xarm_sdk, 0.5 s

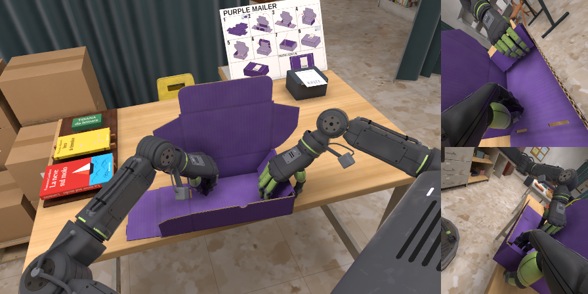R 471 72 831, -5 5 -100, -25 97 6, 57, tips 15 17 124, 21 89 125, 4 89 125, -13 86 122, -28 74 109. L 510 280 826, 20 12 -97, -45 90 2, 0, tips 17 -41 125, 24 -56 126, 5 -50 124, -12 -49 120, -24 -49 109. Base. Camera -73 186 1461, 76 5 -64, 1 -100 -6
right.set_servo_cartesian([470.9, 72.0, 831.0, 176.8, -2.0, -165.4])
right.set_gripper_position(507)
right.move_thumb(15.5, 16.9, 124.4)
right.move_index(21.2, 89.4, 125.2)
right.move_middle(4.0, 88.9, 125.2)
right.move_ring(-12.7, 85.8, 121.8)
right.move_little(-28.0, 74.2, 109.1)
left.set_servo_cartesian([509.6, 280.5, 825.9, 179.0, 13.4, -153.8])
left.set_gripper_position(0)
left.move_thumb(16.9, -41.2, 124.6)
left.move_index(23.7, -55.7, 125.6)
left.move_middle(5.0, -50.2, 123.6)
left.move_ring(-12.1, -48.8, 120.0)
left.move_little(-24.3, -49.1, 108.5)
base.move(0.0, 0.0, 0.0)

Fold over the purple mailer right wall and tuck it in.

right.set_servo_cartesian([472.5, 66.6, 821.3, 179.8, -1.9, -165.5])
right.set_gripper_position(402)
right.move_thumb(15.6, 24.5, 123.3)
right.move_index(21.2, 83.4, 125.2)
right.move_middle(4.0, 85.9, 125.2)
right.move_ring(-12.7, 85.6, 121.3)
right.move_little(-27.9, 84.4, 109.1)
left.set_servo_cartesian([508.9, 278.8, 815.8, 178.6, 12.2, -154.2])
left.move_thumb(18.8, -72.2, 109.3)
left.move_index(19.3, -38.8, 118.5)
left.move_middle(5.0, -44.9, 120.7)
left.move_ring(-12.0, -48.7, 120.0)
left.move_little(-27.6, -49.8, 108.5)
base.move(0.0, 0.1, 0.0)
